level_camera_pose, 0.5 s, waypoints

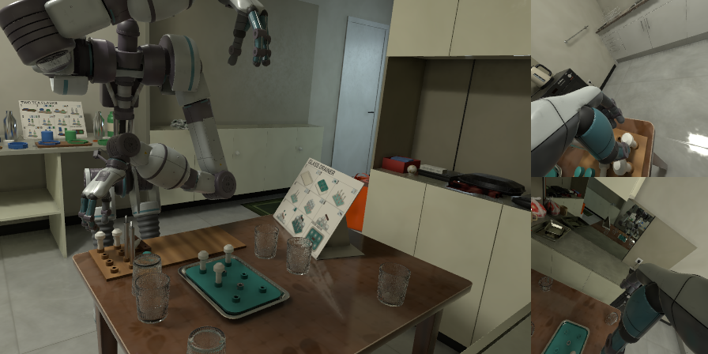R -47 -48 928, 0 100 0, 53 0 -85, 119, tips 21 -14 152, 30 130 154, 6 130 155. L -491 459 1121, 0 100 2, 20 -2 98, 41, tips 21 -27 153, 33 -89 155, 9 -89 155. Base. Camera 572, 2 24 97, 100 -7 0
R488488482500600500553500415119t500500500i500500500m500500500 L377615530500600502520498598041t500500500i500500500m500500500 B500500500

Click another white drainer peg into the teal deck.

L378624530500600502520498598041i500499500m500501499
